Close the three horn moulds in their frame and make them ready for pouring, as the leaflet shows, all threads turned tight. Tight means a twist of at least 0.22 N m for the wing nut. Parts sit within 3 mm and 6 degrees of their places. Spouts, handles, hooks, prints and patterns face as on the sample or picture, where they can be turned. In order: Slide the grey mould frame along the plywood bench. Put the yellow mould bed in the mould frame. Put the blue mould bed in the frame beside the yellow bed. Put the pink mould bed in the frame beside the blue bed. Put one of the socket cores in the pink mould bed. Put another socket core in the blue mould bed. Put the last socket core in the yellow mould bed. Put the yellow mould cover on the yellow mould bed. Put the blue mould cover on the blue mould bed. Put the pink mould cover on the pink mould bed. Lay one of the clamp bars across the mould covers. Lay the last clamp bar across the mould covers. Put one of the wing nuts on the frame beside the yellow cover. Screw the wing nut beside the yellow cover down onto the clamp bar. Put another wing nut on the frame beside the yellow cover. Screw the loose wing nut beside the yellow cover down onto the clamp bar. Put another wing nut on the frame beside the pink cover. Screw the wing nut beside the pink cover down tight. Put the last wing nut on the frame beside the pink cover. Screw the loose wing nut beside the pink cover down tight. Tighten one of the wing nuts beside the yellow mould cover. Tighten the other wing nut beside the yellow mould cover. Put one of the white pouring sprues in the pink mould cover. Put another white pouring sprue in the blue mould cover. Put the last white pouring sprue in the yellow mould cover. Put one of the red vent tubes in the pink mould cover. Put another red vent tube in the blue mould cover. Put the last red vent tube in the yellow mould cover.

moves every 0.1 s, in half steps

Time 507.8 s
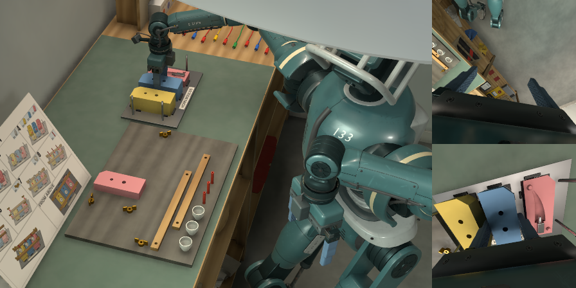C541 R468819687500600500525500597056e542748682 L555748467500600500543500410110e627699446

R500502500500500500507
hold
hold
hold
hold
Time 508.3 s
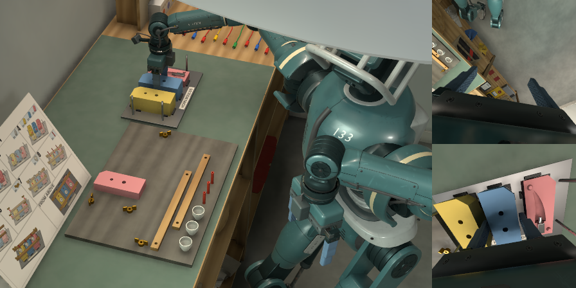C541 R468820687500600500525500597063e541748682 L555748467500600500543500410110e627699446

R500494500
R500488500
R500476500
R498466493500500500507
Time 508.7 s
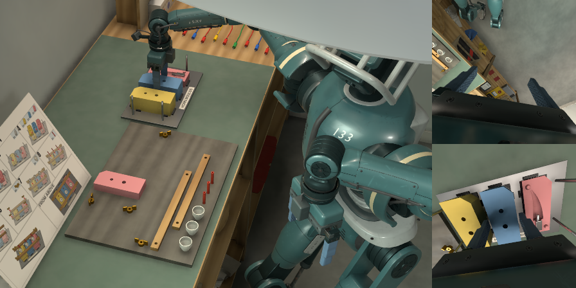C541 R468816687500600500525500597063e542748682 L555748467500600500543500410110e627699446

R493464458
R485468419
R479480394
R478494383
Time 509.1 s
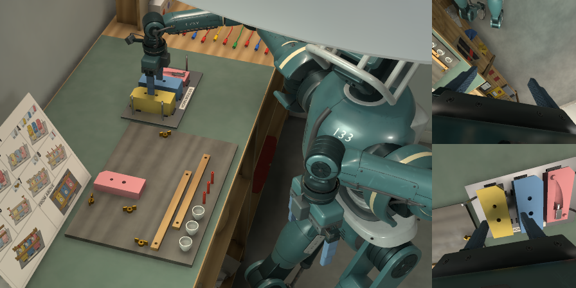C541 R465810669500600500525500597070e540748681 L555748467500600500543500410110e627699446

R477502380
R477504380
R478502378500502500500
R479502381
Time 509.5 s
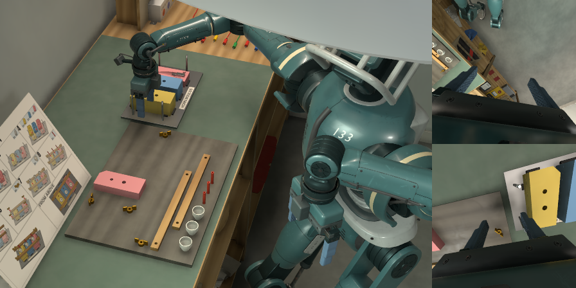C541 R460811642500600501526499597070e529749676 L555748467500600500543500410110e627699446

R479502381
R477502380e431500454
R477502380e432496445
R477502380e434500440
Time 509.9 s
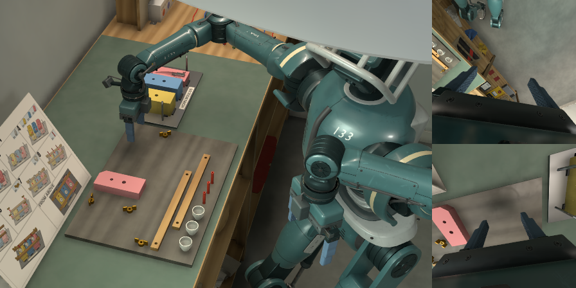C541 R455811616500600501526499597070e514749666 L555748467500600500543500410110e627698446

R479502381e434500431
R477502380
R476504382
R479510387
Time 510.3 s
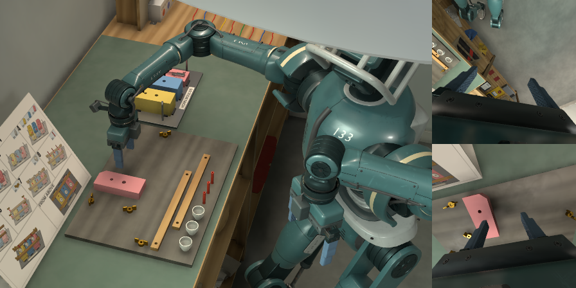C541 R450812590500600501526499597070e500750649 L555748467500600500543500410110e627699446

R484518410
R489526439
R494524473
R498518493
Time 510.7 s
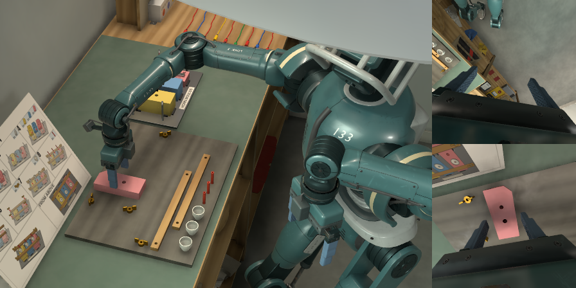C541 R448817578500600501526499597070e494752637 L555748467500600500543500410110e627699446

R500508500
hold
R500500500500502500500
hold
